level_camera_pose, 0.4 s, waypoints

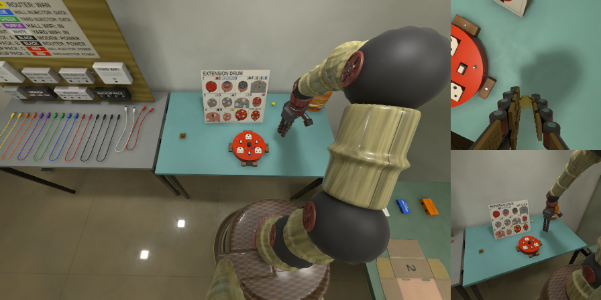R 284 752 489, 1 100 1, 85 -2 53, 17. Base. Camera 856, 0 89 45, 100 0 0
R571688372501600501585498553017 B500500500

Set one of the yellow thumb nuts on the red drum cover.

R561686365501600500535500594008
